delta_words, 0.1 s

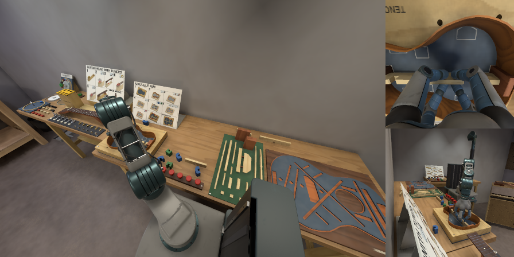R -432 647 597, 2 100 2, -41 -1 91, 15, tips 0 -17 156, 17 0 157, 0 17 157, -17 0 157. Base. Head -69 43. Camera 694, 0 68 73, 100 0 0

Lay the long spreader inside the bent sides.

R down 6 close 14t499523486i467500476m496464474r537500473 B500500500 E500500
